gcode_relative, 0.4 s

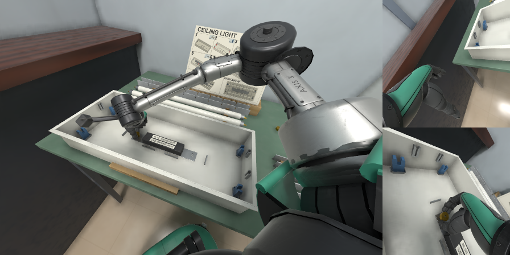R 535 -62 24, 0 -1 -100, 98 -19 0, 24, tips 15 27 125, 23 66 126, 7 67 125, -10 41 66, -21 39 60. L 461 285 141, 0 0 -100, -100 0 0, 96, tips 15 12 123, 21 -106 124, 4 -106 125, -13 -107 122, -28 -104 102. Base. Head -32 37. Camera 152 -46 426, 56 -42 -72, -52 -85 10

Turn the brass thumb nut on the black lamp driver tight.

T1 G91 G1 X0.7 Y1.2 Z-0.5 A0.0 B0.0 C-18.8 S4.7
T1 M100 (thumb) 1.3 6.2 -1.2
T1 M100 (index) 0.2 -4.4 -0.7
T1 M100 (middle) 0.0 -3.4 -0.7
T1 M100 (ring) 0.0 0.0 -1.2
